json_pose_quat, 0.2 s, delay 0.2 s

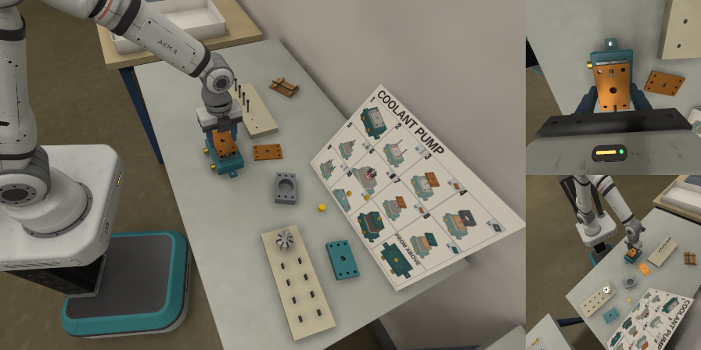R 484 175 86, 1 0 -100, 94 35 1, 58. Base. Camera 526 -362 693, 9 56 -83, 100 -8 5
{"arm": {"position": [0.484, 0.175, 0.086], "rotation": [0.003, 0.570, 0.822, 0.004], "gripper": 0.058}, "base": [0.000, 0.000, 0.000]}

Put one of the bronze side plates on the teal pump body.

{"arm": {"position": [0.484, 0.175, 0.076], "rotation": [0.004, 0.569, 0.822, 0.005], "gripper": 0.048}}
